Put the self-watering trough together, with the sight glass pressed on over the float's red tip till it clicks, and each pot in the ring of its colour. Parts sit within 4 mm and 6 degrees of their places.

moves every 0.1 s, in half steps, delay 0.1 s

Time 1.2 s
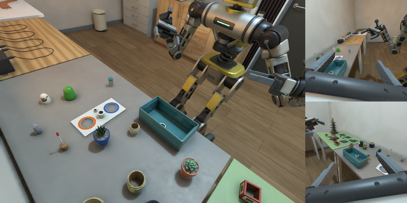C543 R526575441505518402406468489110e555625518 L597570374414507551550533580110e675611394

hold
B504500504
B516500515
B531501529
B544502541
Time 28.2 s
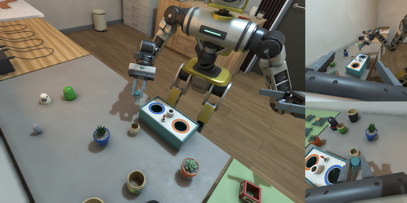C543 R496606369487563423401499516024e503621466 L598570340403507523524533591110e666611382

R590458450500488500500e488480418
R587460450500488500500e466462421
R578476445500490500500e461454430
R565494444500490500500e466458444
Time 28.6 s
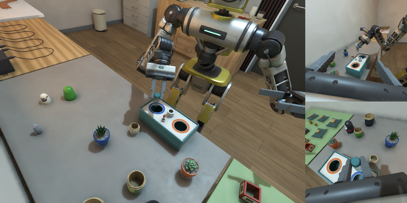C543 R518597356494563423400499507024e498614443 L598570340403507523524533591110e666611382

R541516461500492497500e481478477
R516530485
R501524499
hold
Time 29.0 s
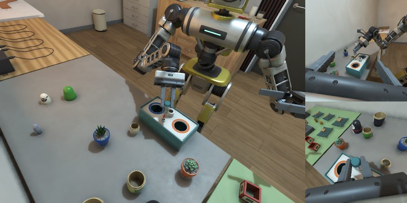C543 R523601351497563422400500504024e496612442 L598570340403507523524533591110e666611382

hold
R500500500
R500502500
R500514500
R499528499
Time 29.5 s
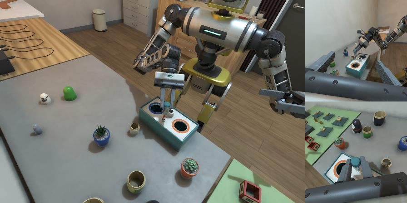C543 R523602350497563422400500504024e496612442 L598571340403507523524533591110e666611382

R499536499e497508523
R500538500e483498522
R500534500e474490516
R500526500e474486511
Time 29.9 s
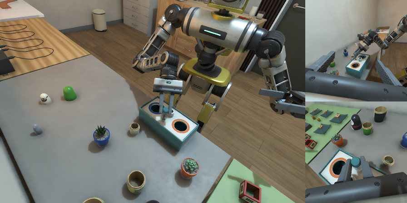C543 R523610350497563422400500504024e495613446 L598571340403507523524533591110e666611382

R501520499e474484508
R500520500e476482507
R499524501e474482505
R499530501e476482504
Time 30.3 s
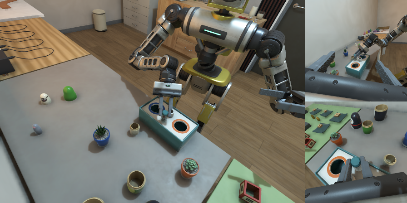C543 R523613350497561421400500504024e488608448 L598570340403507523524533591110e666611382

R499532501e486488503
Re497498503
hold
hold
R499522501
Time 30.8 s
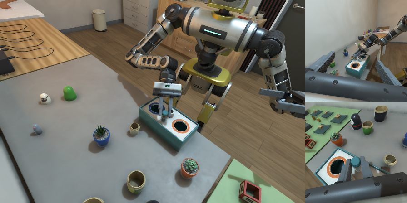C543 R523613350497560420400500504024e485606448 L598571340403507523524533591110e666611383

R499516501508500500514
R500514503
hold
hold
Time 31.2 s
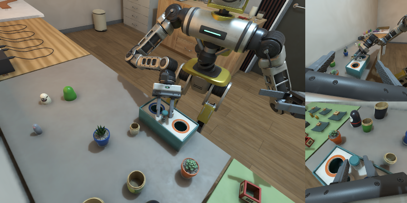C543 R523615350497563422400500504038e485606448 L598571340403507523524532591110e666611382

hold
hold
R500486503
R500470508
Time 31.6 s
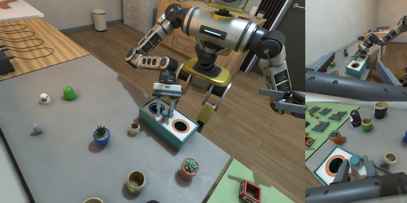C543 R523614351497563423400500504038e485606447 L598570340403507523524533591110e666611382

R502450517
R495436521499502501506
R470442512
R442460500500502500513
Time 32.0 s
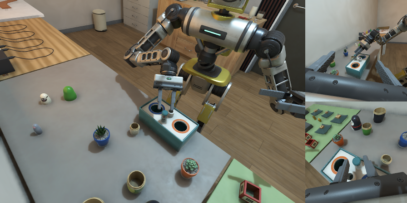C543 R523604354497563422400500504038e483603445 L598570340403507523524533591110e666611382

R421484487499504499500
R410504475499504499508
R407516472500504500500
R406516471499504501507
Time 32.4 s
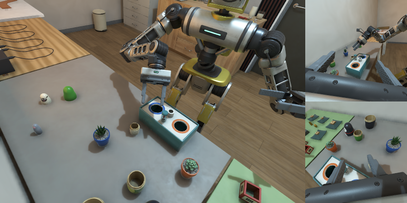C543 R504600350495562422400500507059e476598451 L598570340403507523524533591110e666611382

R407516472497504500500
R404516472497504500508
R406516474499504501500
R407514472499504501506
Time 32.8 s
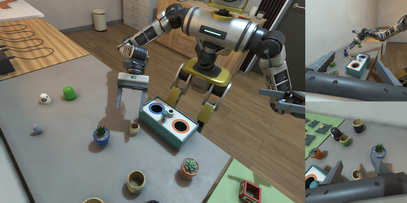C543 R486604345493561421400500509074e474595454 L598570340403507523524533591110e666611382

R416520473497504500500
R430526476497504500500
R457528481
R482526487
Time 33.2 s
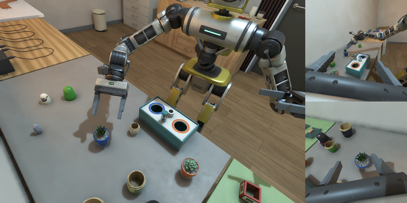C543 R468608339491560421401500512080e473593453 L598570340403507523524533591110e666611382

R496518493
hold
hold
hold
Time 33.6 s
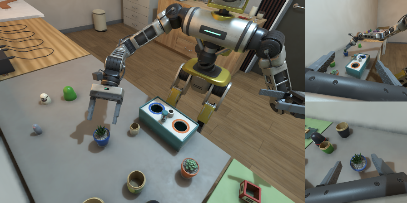C543 R465612337490560421401500512080e473594451 L598570340403507523524533591110e666611382

R500516494
R499532487500502500493
R496544482
R496548479
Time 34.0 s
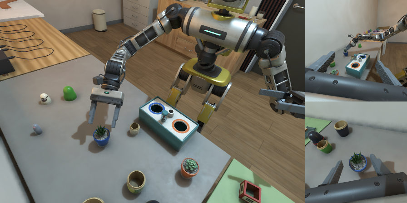C543 R465618335490560421401500513073e475596449 L598570340403507523524533591110e666611382

R498544483
R500532486
R500516492
hold
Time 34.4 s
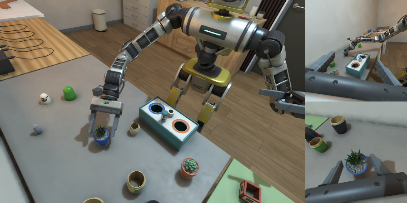C543 R465625332490560421401500513073e477598447 L598570340403507523524533591110e666611382

R499500501
R499500501501500501481
hold
R500500500500500500500
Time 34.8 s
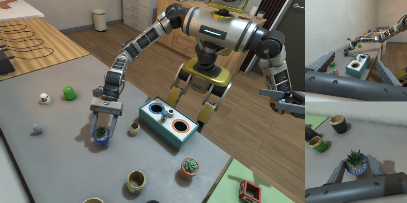C543 R465625332489560421401500513059e478598447 L598571340403507523524533591110e666611382

hold
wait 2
R501486501
R507470504500498500500
R524454516500492500500
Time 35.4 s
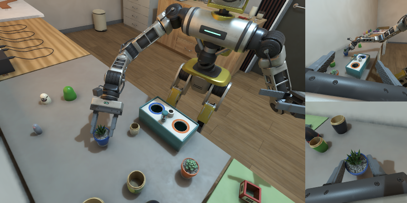C543 R465622332490560421401500513059e477597447 L598571340403507523524533591110e666611382

R546450531500488500500
R563450542500482500500
R572456550500478500500
R575458553500478500500
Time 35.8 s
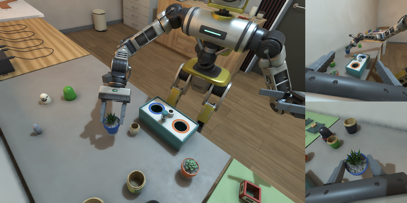C543 R478611341499560420400499500059e473595455 L598571340403507523524533591110e666611382

R578458553500478500500e482484536
R581458553501476499500
R579458554501476499500
R578458553499478499500
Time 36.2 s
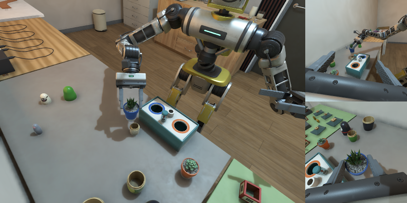C543 R493603351511561421401499485059e471593460 L598571340403507523524533591110e666611382

R578458553499478499500
R578460553500476500500
R577468551500478500500
R561502541501482499500
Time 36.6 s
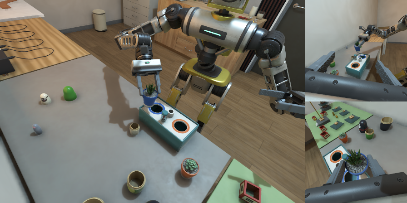C543 R509594363524560424405499469059e469590465 L598570340403507523524533591110e666611382

R542536529501486499500
R522544515
R507534504
R500520500
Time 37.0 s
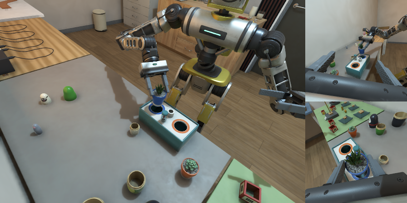C543 R517601368530561427408500462059e470592469 L598570340403507523524533591110e666611382

R500508500
hold
hold
R500514500
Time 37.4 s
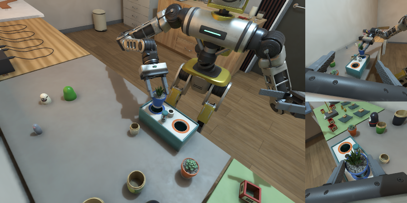C543 R517603368530561426408500462059e470593470 L598571340403507523524533591110e666611382

R500530500
R500544500
R500552500
R500548500
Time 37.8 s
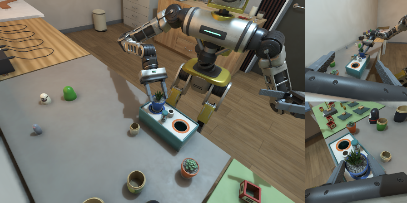C543 R517610368530561426408500462059e472595472 L598571340403507523524533591110e666611382

R500540500500498500500
R500530500
R500522500
R500510500
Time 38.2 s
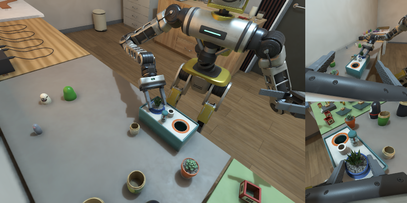C543 R518618368531561427408500461059e474597474 L598571340403507523524533591110e666611382

hold
hold
R500500500500500500510
R500500500500500500508
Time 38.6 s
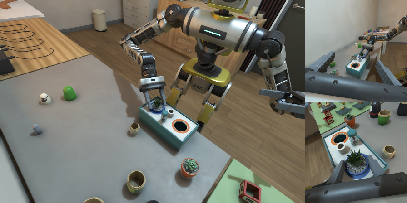C543 R518619368531561427408500461069e474598474 L598571340403507523524533591110e666611382

hold
hold
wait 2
R497486506 L487510493502492496500
R493466515500500500503 L471522484503484489494
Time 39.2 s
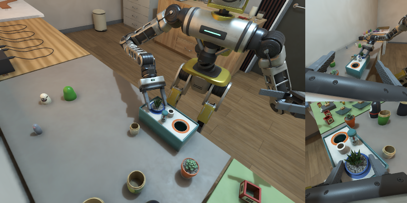C543 R518619368531561427408500461067e474598474 L598571340403507523524533591110e666611382

R482446525 L457534475505478485500
R469432535500500500508 L448542469506474480497
R454440550e470426559 L444546468509470480500
R439452564500500500508e477408586 L443546466509468480496
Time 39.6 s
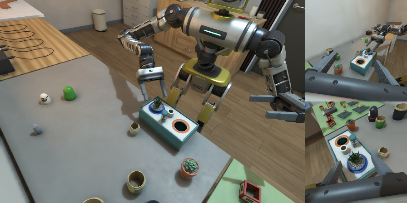C543 R512606375531561427408500461078e468586483 L588579334402519506511526596101e667611383

R440460571e489396596 L444546465510468479500
R452466571500500500504 L444546465512470480496
R468474556 L444546465513470482500
R478484538 L443546463513468482497
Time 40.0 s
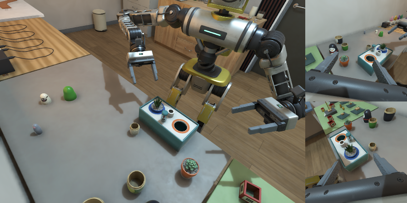C543 R501599388530561427408500461090e467568499 L577588328406532488494519598093e668609380

R490492518 L444546462513468482500e467502460
R497498506 L446546463515468483496e450510459
L446548463517468483500e437516460
L446546463519468485494e424520464
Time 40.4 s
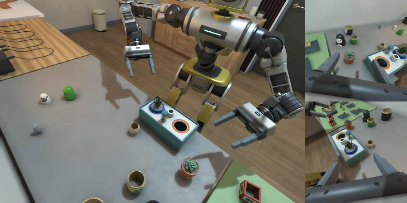C543 R499596393530561427408499461090e469558505 L564598320416546471473511596086e661609372

L444546465517470486500
L446544466516472488500
L457536472514476489500
L471526481510482493500
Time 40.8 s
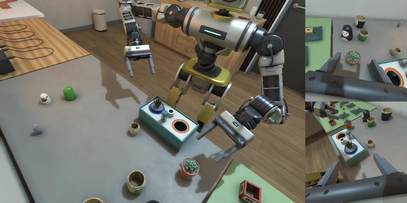C543 R499596393530561427408500461090e469558505 L552608312429559461453503588080e644614365

L485514490506490497500
hold
hold
hold
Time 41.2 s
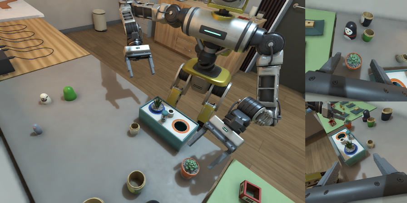C543 R499596393530561427408500461090e469558505 L548611309435563458446500584080e637614364

hold
L496516496
L490532493500500500493
L485544490
L483548488
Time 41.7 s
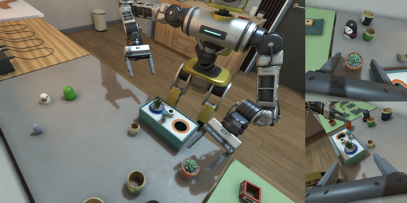C543 R499596393530561427408500461090e469558505 L547615308435563458446500584075e637615364

L486544488
L489534491
L493518496
hold
